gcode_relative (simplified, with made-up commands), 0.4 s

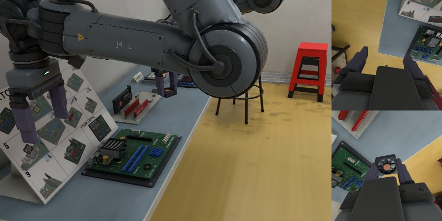R 122 -305 130, 0 -1 -100, -57 -82 1, 49. L 212 242 265, 0 0 -100, 0 -100 0, 94. Base. Camera -187 721 550, 27 -86 -42, -96 -27 -5

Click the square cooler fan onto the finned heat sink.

T1 G91 G1 X42.6 Y98.5 Z13.2 A0.2 B-0.1 C10.3 S39.7
